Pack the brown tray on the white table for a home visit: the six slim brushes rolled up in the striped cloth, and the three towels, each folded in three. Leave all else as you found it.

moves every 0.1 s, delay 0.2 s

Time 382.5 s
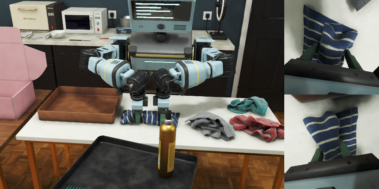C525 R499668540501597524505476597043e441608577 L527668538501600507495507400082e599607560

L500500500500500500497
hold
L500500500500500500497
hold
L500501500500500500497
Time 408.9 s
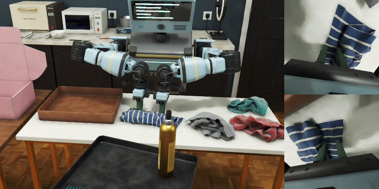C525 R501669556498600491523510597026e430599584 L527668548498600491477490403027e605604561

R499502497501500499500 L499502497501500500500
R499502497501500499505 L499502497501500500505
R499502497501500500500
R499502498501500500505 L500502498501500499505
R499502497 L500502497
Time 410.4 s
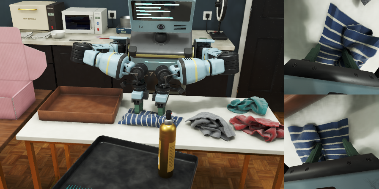C525 R500669552499600496524504597065e430601583 L526668545499600496477495403067e603605561

R499502497
hold
hold
hold
R500501498500500501504 L500502498500500500505
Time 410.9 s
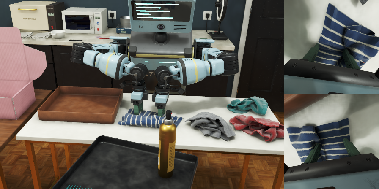C525 R500670551500600496524504597070e430602583 L526669544499600497477496403072e603606561

R499501498500500501509 L499502497500500500509
R499502498
R499502498500500500504 L500501498500500499514
R499502497 L500502497
R500502497500500500505 L499502497500500500504
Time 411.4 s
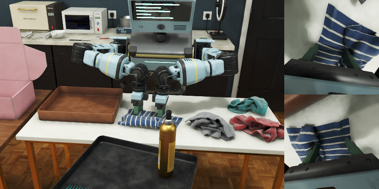C525 R499669551499600497524504597082e430601583 L526669544499600497477497403083e602606561

R500502498 L500501497
R499502498500500500505 L500501498500500500505
R499502498 L500502498
R500501498 L499501498
hold
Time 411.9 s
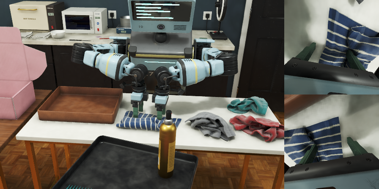C525 R499670550499600497524503597092e430602583 L526669543499600497476497403094e602606560

hold
hold
hold
R500499498 L500499499
R499497498499500499496 L500497499500500500496
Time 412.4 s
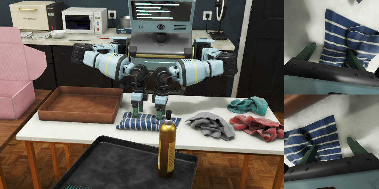C525 R499670549499600497524503597092e431602583 L526669542499600497476497403094e601606560

R499494499 L502494500
R498493501500500500496e500493502 L504493501500500500496
R498494503 L507495502
R497497504501500500496 L509497503500500500496
R496499505 L510498503501499500500
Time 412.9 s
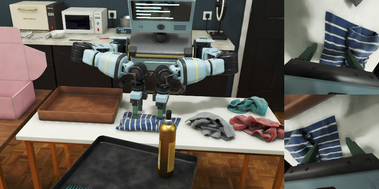C525 R499667549499600497524503597084e430601583 L527667542499600497476497403086e602605561

R496499506501500500496 L511499503501500500496e511497502
R496499506501500500500 L511499504501500500500e511497502
R496499506501500500496 L512499504501500499496e510498502
R496500506501500500500 L511500503502500499500e509500501
R496501506501500500496 L510501503501500500496e509500502
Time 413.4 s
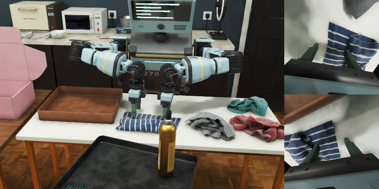C525 R497667552499600498524502597072e428600585 L533666544499600498477498403074e608604562

R497504505 L507504503501500500500
R499505503501500500496 L504506502500500500496
R500507502 L502507501
R500507501500500500496 L501507501500500500496
R500506500 L500506501
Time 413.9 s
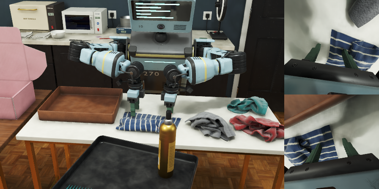C525 R495668555500600500524500597064e426600586 L537667545500600500477500403066e612605562

R500504500500500500496 L500504500500500500496
hold
R500501500500500500496 L500501500500500500496
hold
R500501500500500500496 L500501500501500500496
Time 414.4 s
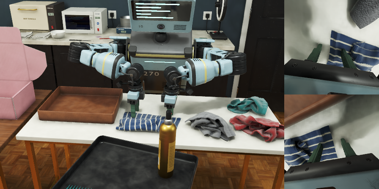C525 R495670555500600500524500597052e426601586 L537669546500600499477499403054e612606562

hold
R500501500501500500496 L500501500500500500496
hold
R500501500500500500496 L500501500500500499496
hold
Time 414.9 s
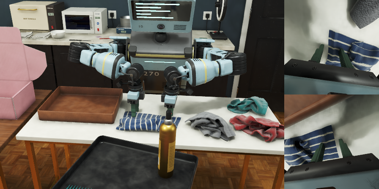C525 R495670555499600500524500597044e426601585 L537669545499600499477499403047e612606562

R499501500500500499496 L500501500501500500496
hold
R500501500501500500496 L500501500500500500496
hold
R500501500500500500496 L500501500500500500496
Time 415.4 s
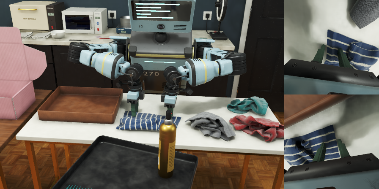C525 R495670555500600499524501597033e425602586 L537669545500600500477500403035e612606562

hold
R500501501500500500496 L500501501501500500496
hold
R500501500501500500497 L500501500500500500497
hold
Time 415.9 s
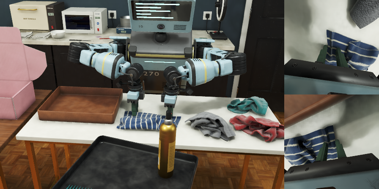C525 R495670555500600499524501597025e425602586 L537669546500600500477500403027e612606562

hold
hold
R500501499500500500497 L500501499501500500496
R499501498500500500496 L500501498
R499501498500500500497 L500502498500500500497
R500501498501500500500 L499501498501500499500
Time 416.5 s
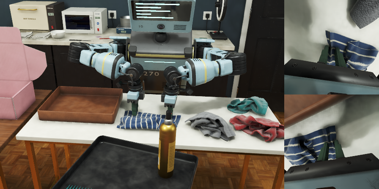C525 R495670555500600500524500597019e426602586 L537669545500600500477500403020e612606562

R500500498507499498500 L500501498507500498500
R500499498513499497497 L500500498513500497496
R500499498515500496500 L500499498516500496500
R500499498515500496500 L499499499516500496500
R499499499515500497500 L499500499515500497500e483504497
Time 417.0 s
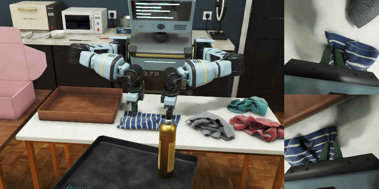C525 R495670554502600510523490597013e426604585 L536669544502600509477510403013e609608561

R499499498514500497497 L500500499514500497497
R500500498510500498500e508504495 L500501498510500497500
R499501497506500499497 L500502497506500498497
R499502497 L500502497503500499500
R500501497501500499497 L500502498501500500497
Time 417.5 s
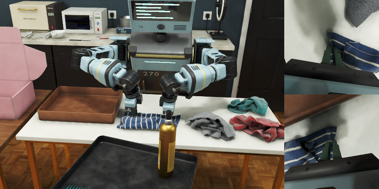C525 R495669553508594534522465591009e430608582 L536668544508594534478535409009e601610560

L499502498
hold
R500501500500500501505 L500502499500500500505
hold
R500501500500500500500
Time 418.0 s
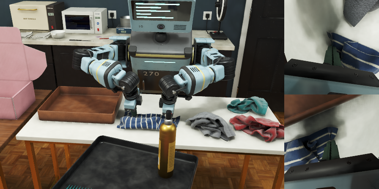C525 R495669552509593537521462590002e431609581 L536668543509593536478537410002e599611560

L500502500
hold
hold
R500500501 L501501501
R500499502499500500500 L501500503499500500500
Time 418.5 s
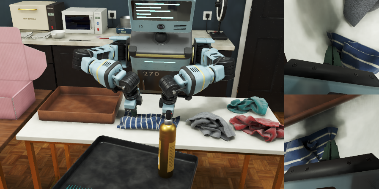C525 R495669552508593537521463590002e431609581 L536668543509593537478538410002e599611560

R501497505498500500500 L502497506498500500500
R501494508498500500500 L503495509498500501500
R502492511497500501500 L503493512497500501500
R503492514497500501500 L504492515497500501500
R503494517496500501500 L504493517496500501500
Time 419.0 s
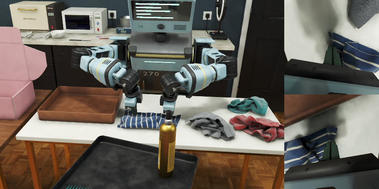C525 R495667555508594534522465591002e429608582 L537667546508594534478535409002e602610560

R503495518496500501500 L504494518496500501500
R504495519496500501500e494490506 L503495519495500501500
R504495519495500501500e494489506 L503496519495500501500e512491503
R503495518495500501500e496491505 L503495518496500501500
R503494515496500501500e496490505 L503493515496500501500
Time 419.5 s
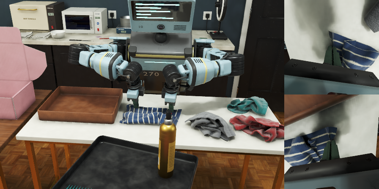C525 R497664564506596526522473594002e426603585 L539664555506596526477527406002e610607561

R502492511496500501500e498491504 L502492510496500501500
R501489506496500501500 L501489505496500501500
R500487500496500501500 L500486500496500501500
R499486496497500501500 L499485496496500501500
R499485493497500501500 L499485493497500501500
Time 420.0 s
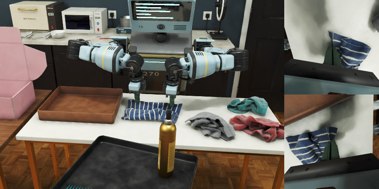C525 R498660570504598518523481596002e424598588 L540659561504598518477519405002e614602563

R499485491497500501500 L498486491498500500500
R498487490497500501500 L498487490498500500500
R498489490 L498488490497500501500
R498489490498500500500 L498489489
R498489489498500500500 L498490489498500500500
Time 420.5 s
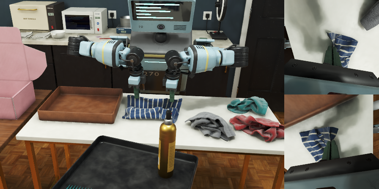C525 R497652565503599513523487596002e425595589 L539651557503599513477514404002e614598564

R497490488498500500500 L498490489
R498490488e503493501 L498489489498500500500
R498489489498500501500 L498489488
R498489489 L498489488498500501500e495493501
R498490489 L498490489e495493501
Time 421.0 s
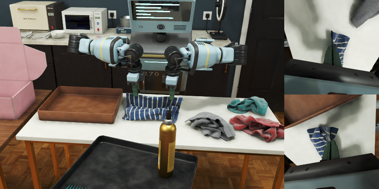C525 R496646559503599510523489597002e425592589 L538645551503599510477510403002e612596565

R498490489499500500500 L498490490e496494501
R498489489 L498489489
R497489489 L498489489
R497489490 L498489490
R498489490 L498489490
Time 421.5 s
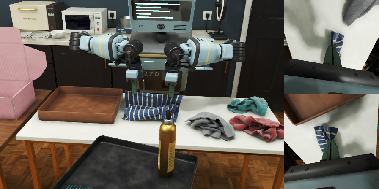C525 R495641553502600508523491597002e427589589 L537640545502600509477509403002e609593565

R499491491 L498491491
R499492492 L499493493
R499494495 L500495494
R499496497 L499496496
hold
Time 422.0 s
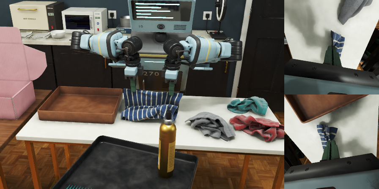C525 R494636548502600508523491597002e429588588 L536635540502600509477509403002e606592565

hold
R500500500
hold
hold
R500499499 L500499500
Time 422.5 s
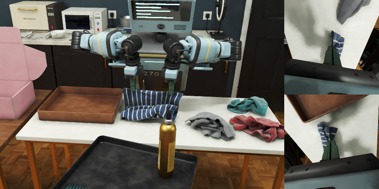C525 R494635548502600508523492597002e430588588 L536634539502600509477509403002e605591565

R500497499 L500498499
R500494499 L500496498
R499492498 L500495498
R499490497 L500493497
R499489496 L499492496
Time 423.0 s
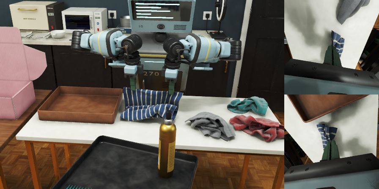C525 R494633548502600508523492597002e430588588 L536633539502600509477509403002e605591565

R500490497 L499493497
R500491497 L500494497
R499493498 L500496498
R499496499 L500497499
hold
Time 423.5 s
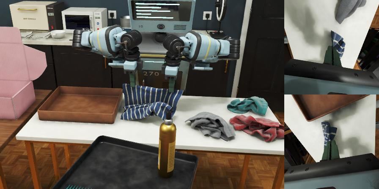C525 R493628546502600508523491597002e432586588 L536630537502600509477509403002e603590565

R500499499
L500500500
hold
hold
hold
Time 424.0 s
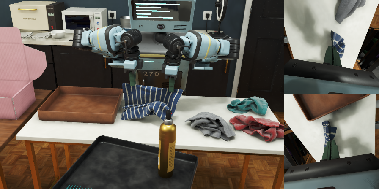C525 R493628545502600508523491597002e432586588 L536629537502600509477509403002e603590565

hold
R500501501 L500502500
R500502501 L500504500
R500504501 L500507501
R500505501 L500509501
